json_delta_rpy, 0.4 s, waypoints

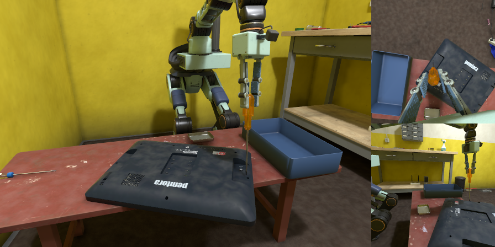R 764 -79 269, 15 -2 -99, 37 -93 7, 32. Camera 1342 -416 443, -91 22 -36, 24 97 -1

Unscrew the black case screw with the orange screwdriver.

{"arm": {"position": {"x": 11.4, "y": 2.7, "z": -5.3}, "rotation": {"roll": -0.9, "pitch": 0.0, "yaw": 4.7}, "grip": 0.00}}
